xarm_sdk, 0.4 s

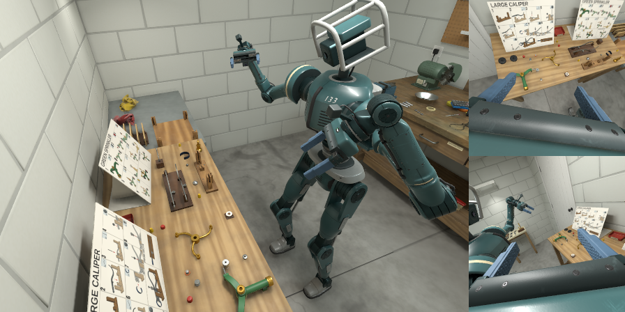R 286 -359 530, 40 91 -7, 91 -41 -13, 110. L 420 337 480, 60 -35 -72, -51 -86 0, 110. Base. Camera 800 778 896, -30 -75 -58, -92 38 -2
right.set_servo_cartesian([286.0, -359.0, 530.2, -118.8, -81.6, 4.9])
right.set_gripper_position(850)
left.set_servo_cartesian([419.6, 336.8, 480.3, -179.7, -44.2, -30.6])
left.set_gripper_position(850)
base.move(0.0, 0.0, 0.0)

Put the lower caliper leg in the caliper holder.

right.set_servo_cartesian([285.8, -358.6, 530.5, -118.8, -81.6, 4.9])
left.set_servo_cartesian([419.5, 337.2, 480.2, -179.7, -44.2, -30.5])
base.move(48.2, -66.8, 4.4)
